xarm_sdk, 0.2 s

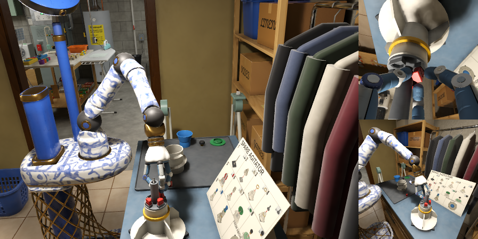R 397 -423 185, 5 -46 -89, 96 -23 17, 22, tips 0 -19 146, 17 9 147, -16 9 147. Base. Camera 457 -1264 803, 2 92 -39, 100 -4 -4
arm.set_servo_cartesian([397.1, -422.6, 184.8, 169.3, 25.3, 71.8])
arm.set_gripper_position(134)
arm.move_thumb(0.0, -19.3, 146.4)
arm.move_index(16.9, 9.4, 146.6)
arm.move_middle(-16.3, 9.4, 146.6)
base.move(0.0, 0.0, 0.0)

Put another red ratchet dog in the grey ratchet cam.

arm.set_servo_cartesian([398.0, -427.0, 177.5, 169.3, 25.2, 71.8])
arm.move_thumb(0.0, -18.7, 146.5)
arm.move_index(16.8, 9.4, 146.6)
arm.move_middle(-15.9, 9.4, 146.3)
base.move(-0.1, 0.0, 0.0)
